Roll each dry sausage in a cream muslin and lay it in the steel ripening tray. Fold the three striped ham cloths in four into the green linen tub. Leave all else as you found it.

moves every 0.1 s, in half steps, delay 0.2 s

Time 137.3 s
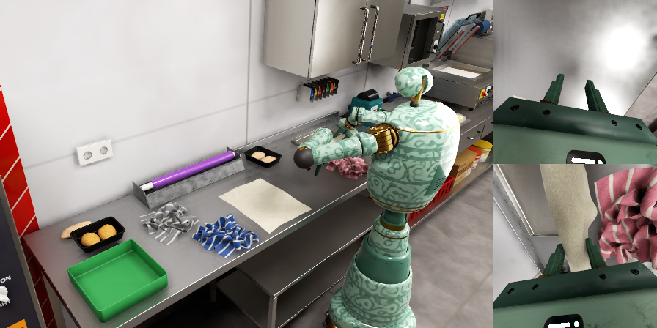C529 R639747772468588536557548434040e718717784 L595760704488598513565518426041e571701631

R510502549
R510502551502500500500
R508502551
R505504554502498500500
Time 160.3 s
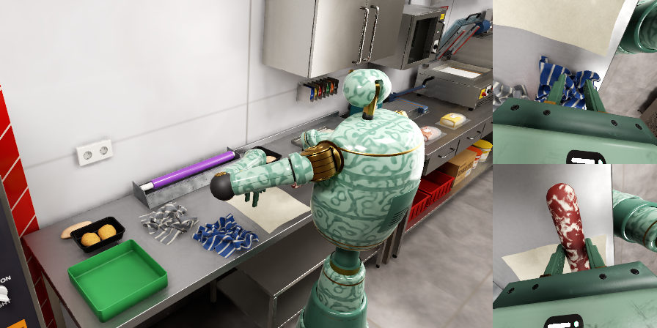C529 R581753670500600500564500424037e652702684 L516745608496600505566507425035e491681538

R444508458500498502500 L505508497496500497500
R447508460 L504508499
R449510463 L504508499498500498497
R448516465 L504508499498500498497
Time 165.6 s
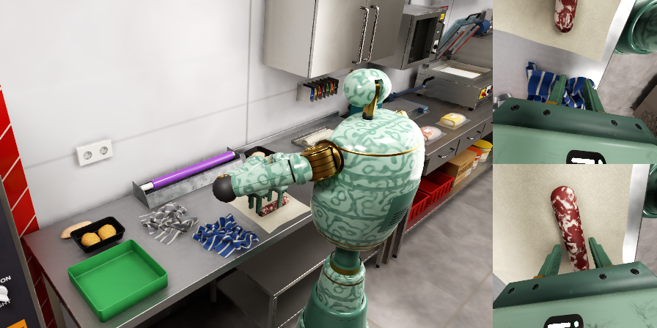C529 R544768646500600500567500425051e615710662 L521754609500600500567500426032e493686543

R520484500 L536514514
R532492503500500500496 L538512514
R549496502 L540510513
R563496501500500500497 L540510513
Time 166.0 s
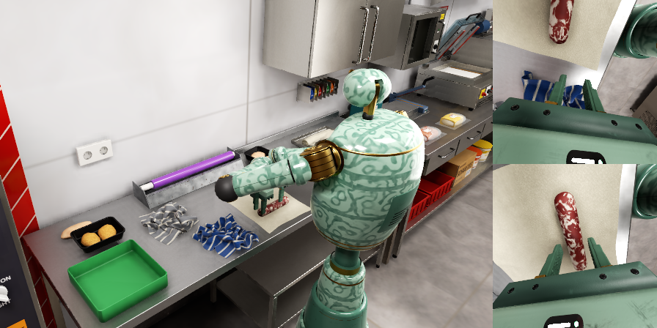C529 R545762646500600500567500426048e616708665 L526757611500600500567500426032e495689547

R571496501 L537512510
R569498500498500498497 L531516507
R560500496498500498500 L525520505
R550502494500500498497 L522522505
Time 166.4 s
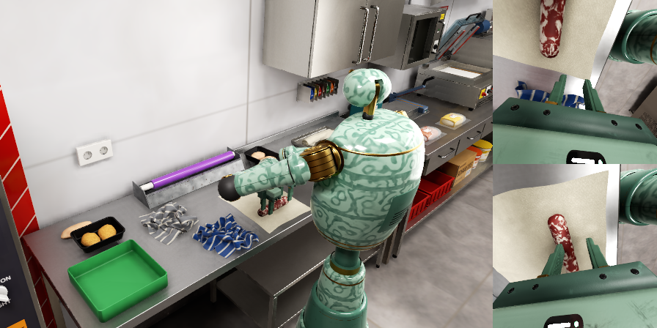C529 R558761646499600501567501426043e626710670 L534760614500600500567501426032e497692553

R538508494500500500500 L517526506
R530520494500500500497 L514530503
R524534493 L512532502
R518542493 L510532502
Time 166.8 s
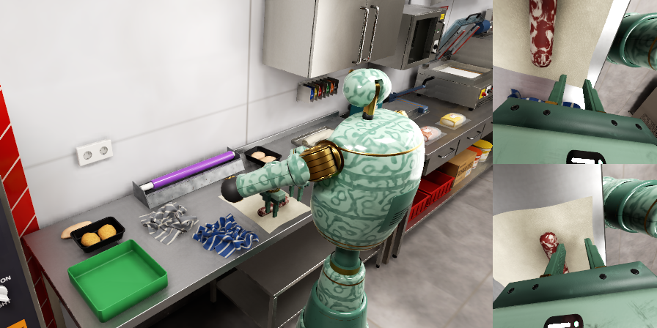C529 R569762646500600501567501426037e635710674 L539764615500600500567500426032e499695556

R514546493 L508534502
R511544494 L504530501500500500500
R507528495 L504518501
R503510496500500500497
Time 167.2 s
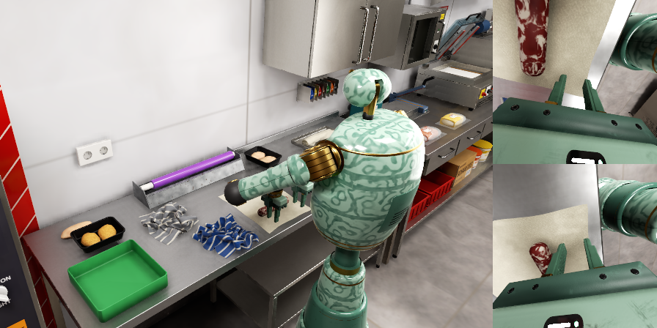C529 R573770644500600500567500426034e639714671 L541771616500600500567500426032e502699557

R500500498500500500497
hold
R500498500
hold
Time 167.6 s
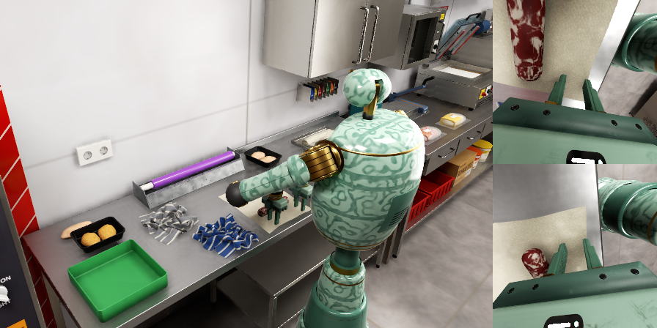C529 R574774644500600501567500426031e640716670 L542774616500600500567500426032e503701557

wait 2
R500502500 L500502498
R500508500 L500508498
R500514500 L500514498
R498516502 L500514500
R500512502 L500512500
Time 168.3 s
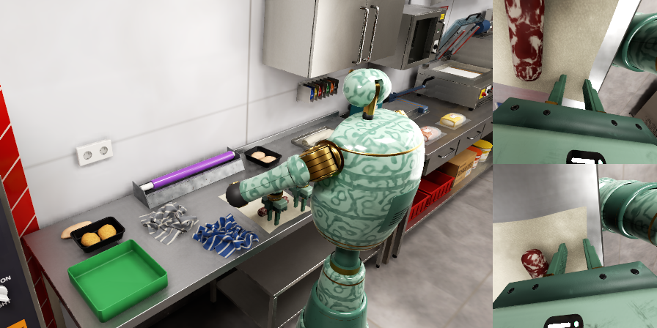C529 R573774644500600500567500426031e640716670 L541775616500600500567500426032e503701557

R500508500 L500508500
R500506500 L500506500
R500506500 L500506500
R502504500 L500506500
